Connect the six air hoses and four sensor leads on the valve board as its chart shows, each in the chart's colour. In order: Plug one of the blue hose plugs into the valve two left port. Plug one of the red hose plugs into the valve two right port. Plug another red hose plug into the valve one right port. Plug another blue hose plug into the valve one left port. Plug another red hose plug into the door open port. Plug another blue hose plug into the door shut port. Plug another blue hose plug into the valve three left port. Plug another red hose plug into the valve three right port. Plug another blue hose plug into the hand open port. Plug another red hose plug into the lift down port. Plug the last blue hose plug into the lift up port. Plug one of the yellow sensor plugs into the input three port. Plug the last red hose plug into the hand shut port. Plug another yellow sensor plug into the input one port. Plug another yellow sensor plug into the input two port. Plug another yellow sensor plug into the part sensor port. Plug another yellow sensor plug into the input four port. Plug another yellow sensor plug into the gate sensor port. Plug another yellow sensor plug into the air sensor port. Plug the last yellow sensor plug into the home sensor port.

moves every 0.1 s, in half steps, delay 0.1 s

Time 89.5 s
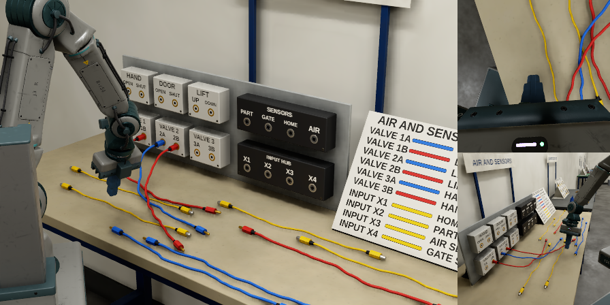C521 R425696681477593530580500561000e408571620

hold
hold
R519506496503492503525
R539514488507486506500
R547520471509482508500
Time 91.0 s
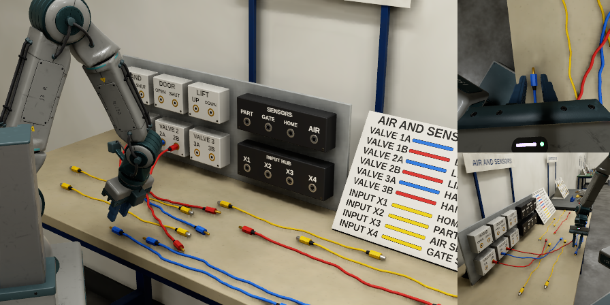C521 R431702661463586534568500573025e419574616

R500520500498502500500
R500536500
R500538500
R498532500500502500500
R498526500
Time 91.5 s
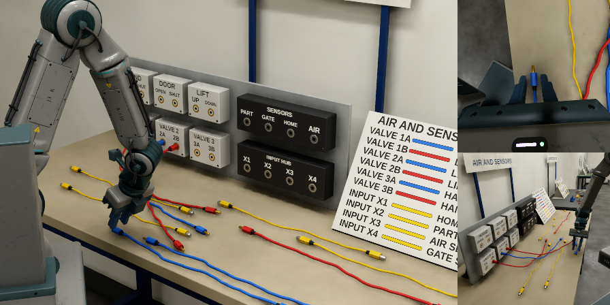C521 R431708660464587534569500573025e425576619

R500522500
R502514500
hold
hold
R500502500500500500475
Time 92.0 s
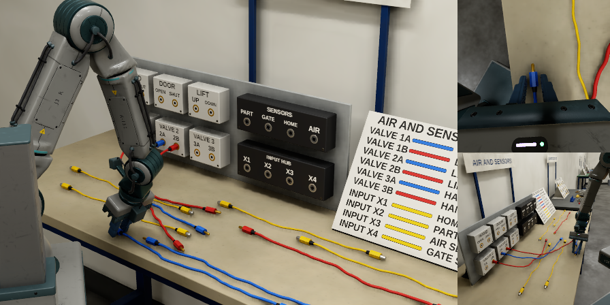C521 R431712660464587534569500572025e429579621

hold
hold
hold
hold
hold
R501472504498500498500
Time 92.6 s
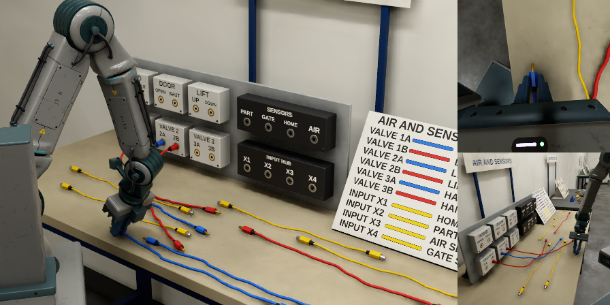C521 R431713660464587534569501572014e429579621

R500442510
R492428529495502495500
R487436552491504492500
R481454580490506490500
R475472597492510490500
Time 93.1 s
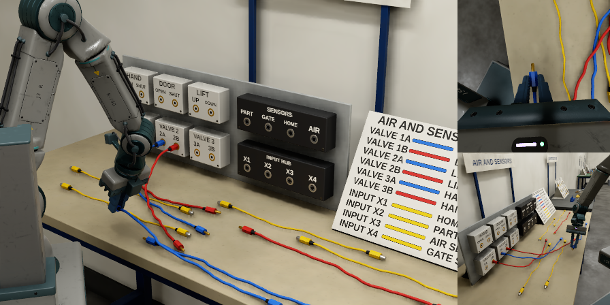C521 R429699668469590530571501571014e414572617

R475484607491514492500
R475490609491516492500
R475492609493520492500
R475494609495524495500
R476492609497530497500
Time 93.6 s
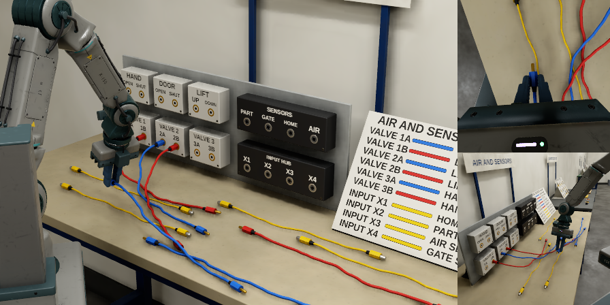C521 R422695696480594526580500560014e408574627

R476492609498532498500
R475492607500534500500
R475492605500538500500
R478492602502540500500
R479492596506538501500
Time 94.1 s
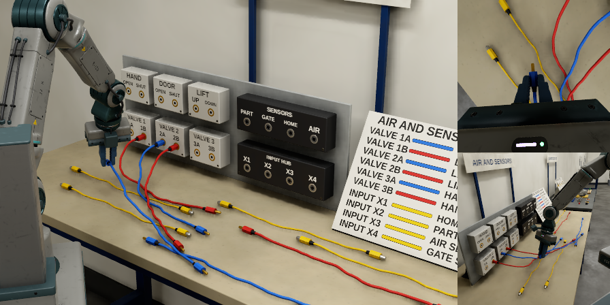C521 R416693724489595529594501533014e403579643

R482494586508538502500
R485494581508540502500
R483494578508540500500
R484494574508538500500
R485492570508538500500
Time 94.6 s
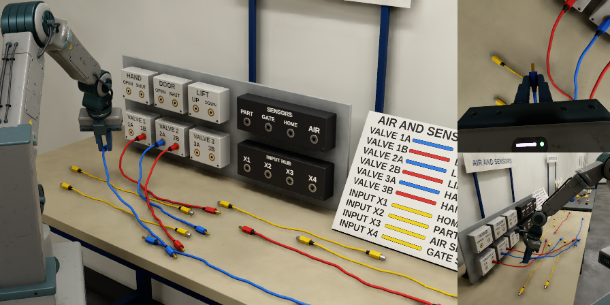C521 R412692747500593536600500498014e393586655

R488492567508538500500
R488496565511538498500
R490498563511538496500
R495502560509536496500
R500506557509536498500
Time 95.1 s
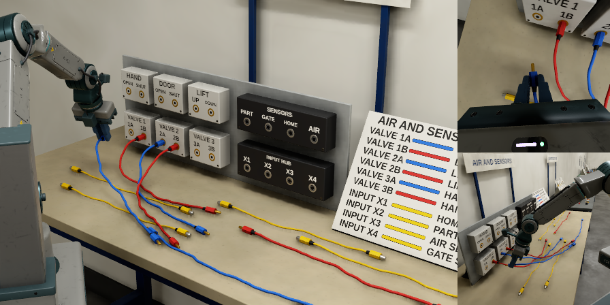C521 R409691764515590540593500464014e379595665

R506510548507532497500
R512510539507530497500
R513512534507526495500
R516516532505524497500
R520522533502516498500
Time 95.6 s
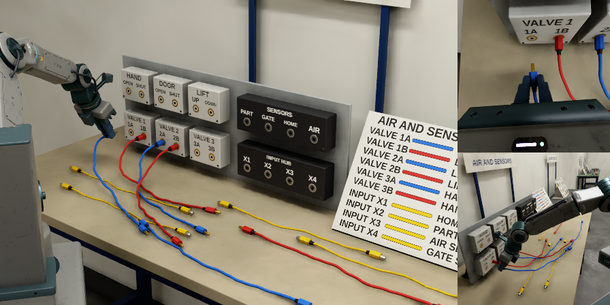C521 R411694775529587539580500440014e369609674

R523522534
R518514520
R507504508
hold
hold
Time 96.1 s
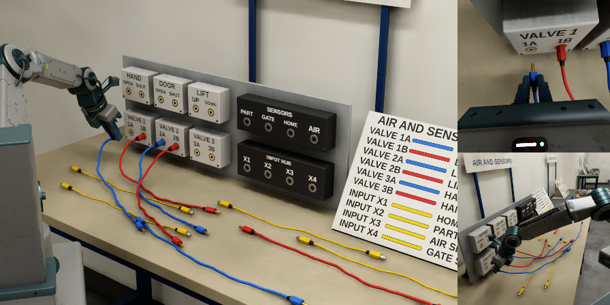C521 R415698781531587538577501436014e370617680

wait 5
R507502508
R513502515
R516502520
R514500519
R515500517
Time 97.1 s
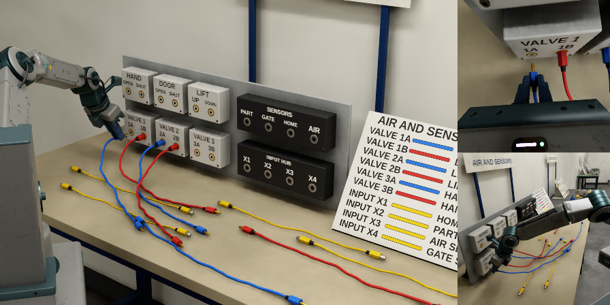C521 R417698783531587538577500436014e372619682

R513500515
R513500515
R513500515
R515500516
R516500520
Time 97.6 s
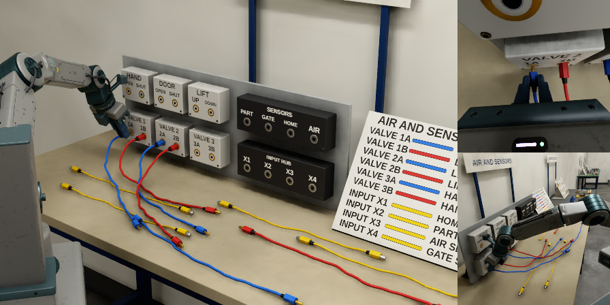C521 R420698787531587538577500436014e376623685

R516500520
R518500522
R518500522
R514500513
R509500508
